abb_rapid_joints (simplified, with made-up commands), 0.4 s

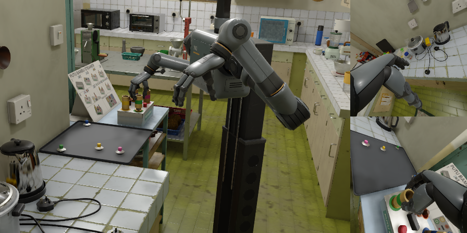R joints -49 21 44 134 67 -69 -31, 234 -513 163, 1 -2 -100, 100 9 1, 33, tips 16 21 123, 26 70 125, 6 70 125, -14 42 56. L joints -13 63 55 131 81 -102 16, 381 471 457, 0 0 -100, -100 0 0, 96, tips 17 13 122, 29 -106 123, 6 -107 125, -18 -107 121. Torso joints 799. Base. Camera 879 1476 791, -38 -87 -33, -92 38 5
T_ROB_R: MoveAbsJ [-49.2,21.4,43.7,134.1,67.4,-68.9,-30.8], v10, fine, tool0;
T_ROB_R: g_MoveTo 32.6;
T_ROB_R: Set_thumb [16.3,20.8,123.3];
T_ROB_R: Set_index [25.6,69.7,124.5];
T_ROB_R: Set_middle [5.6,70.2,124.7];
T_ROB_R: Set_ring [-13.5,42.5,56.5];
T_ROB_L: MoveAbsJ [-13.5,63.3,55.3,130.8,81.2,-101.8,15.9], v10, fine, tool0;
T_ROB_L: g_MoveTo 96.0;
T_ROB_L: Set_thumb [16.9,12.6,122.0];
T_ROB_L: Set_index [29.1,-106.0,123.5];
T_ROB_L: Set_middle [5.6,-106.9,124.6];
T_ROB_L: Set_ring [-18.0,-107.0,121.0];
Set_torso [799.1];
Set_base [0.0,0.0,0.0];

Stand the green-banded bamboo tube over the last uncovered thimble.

T_ROB_R: MoveAbsJ [-48.9,21.0,42.4,133.0,66.4,-67.9,-31.7], v30, fine, tool0;
T_ROB_R: g_MoveTo 17.7;
T_ROB_R: Set_thumb [18.3,39.7,119.3];
T_ROB_R: Set_index [24.6,60.7,122.5];
T_ROB_R: Set_middle [5.6,60.4,121.7];
T_ROB_R: Set_ring [-13.4,42.5,56.4];
